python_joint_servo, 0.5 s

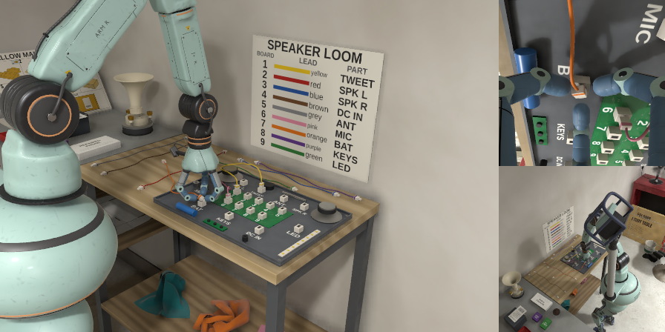R joints 8 32 130 -3 12 17, 349 -59 27, 0 -2 -100, 92 -39 1, 25, tips 0 -21 133, 18 10 133, -18 10 132. Torso joints 306. Base. Camera -412 -900 603, 69 61 -39, 67 -74 2
arm.servo_j([0.144, 0.558, 2.276, -0.051, 0.208, 0.305])
arm.gripper.move(0.025)
arm.move_thumb(0.000, -0.021, 0.133)
arm.move_index(0.018, 0.010, 0.133)
arm.move_middle(-0.018, 0.010, 0.132)
torso.move(0.306)
base.move(0.000, 0.000, 0.000)

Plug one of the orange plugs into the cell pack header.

arm.servo_j([0.129, 0.552, 2.287, -0.189, 0.194, 0.256])
arm.gripper.move(0.026)
arm.move_thumb(0.000, -0.020, 0.133)
